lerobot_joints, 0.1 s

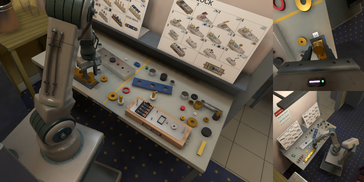R joints 26 18 42 129 -19 39 -32, 419 72 66, 0 0 -100, -88 47 0, 44. Torso joints 487. Base. Camera -171 -319 745, 65 15 -75, 34 -94 11
{"j1.pos": 26.2, "j2.pos": 17.8, "j3.pos": 42.3, "j4.pos": 129.4, "j5.pos": -19.1, "j6.pos": 39.0, "j7.pos": -32.0, "grip.pos": 40, "t1.pos": 486.8, "forward.pos": 0.0, "left.pos": 0.0, "turn_left.pos": 0.0}

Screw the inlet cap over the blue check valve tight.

{"j1.pos": 32.5, "j2.pos": 20.0, "j3.pos": 50.0, "j4.pos": 129.3, "j5.pos": -24.1, "j6.pos": 40.3, "j7.pos": -58.1, "grip.pos": 40, "t1.pos": 486.1, "forward.pos": 0.0, "left.pos": 0.0, "turn_left.pos": 0.0}
